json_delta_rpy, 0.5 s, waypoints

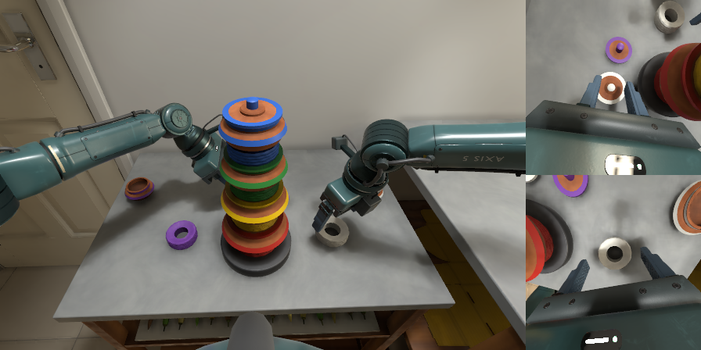R 453 -170 68, 19 10 -98, 49 -87 0, 92. L 566 37 64, 1 -59 -81, -100 0 0, 42. Base. Camera 113 -3 491, 74 -3 -67, -4 -100 0

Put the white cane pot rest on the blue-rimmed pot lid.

{"right": {"position": {"x": 0.4, "y": -0.3, "z": -47.3}, "rotation": {"roll": -0.1, "pitch": 0.1, "yaw": 0.2}}, "left": {"position": {"x": -0.1, "y": 0.2, "z": 0.2}}}
